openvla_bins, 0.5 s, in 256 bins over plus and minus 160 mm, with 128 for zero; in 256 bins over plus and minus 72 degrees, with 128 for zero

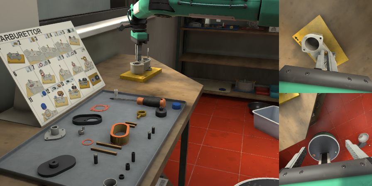R 336 -330 1328, -1 94 34, 60 -27 75, 110. L -5 -165 1371, -2 94 34, -28 -33 90, 9. Base. Camera 404, 1 -94 -34

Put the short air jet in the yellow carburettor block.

128 128 128 128 128 128 255 128 129 129 127 224 163 1 128 128 128
